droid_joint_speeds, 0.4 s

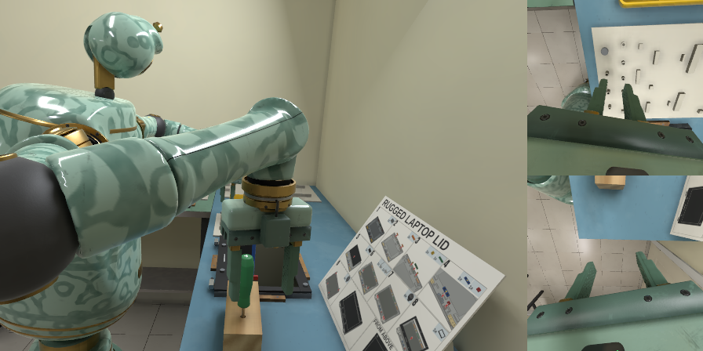R joints 130 83 -106 128 -121 122 -93, 360 -362 236, 1 0 -100, 99 13 1, 66. L joints 87 87 -89 96 -121 95 49, 408 534 93, -1 0 -100, 93 -38 -1, 26. Torso joints 288. Base. Camera 258 -793 488, 21 96 -21, 98 -20 7

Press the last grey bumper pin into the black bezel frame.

[0.00, 0.00, 0.00, 0.00, 0.00, 0.00, 0.00, 0.40, -0.20, 0.01, -0.07, -0.32, 0.21, -0.36, -0.19, 0.76, 0.000, 0.000, 0.000, 0.000]
